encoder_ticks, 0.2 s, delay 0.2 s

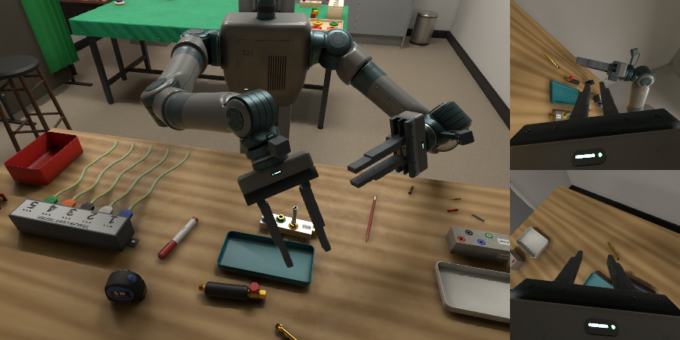R joints 90 3 -66 55 -111 71 35, 864 90 960, 49 39 -78, 32 -91 -26, 60. L joints 52 46 -25 102 -82 52 47, 721 196 1020, 53 -83 -17, -17 -30 94, 23. Torso joints 530. Camera 1223 17 1435, -77 -4 -63, -4 100 0
3074,2086,1297,2673,783,2856,2444,60,2636,2566,1762,3205,1114,2640,2581,23,530

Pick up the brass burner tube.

3027,2083,1299,2523,825,2736,2063,60,2719,2434,1759,2900,1311,2844,2316,23,530
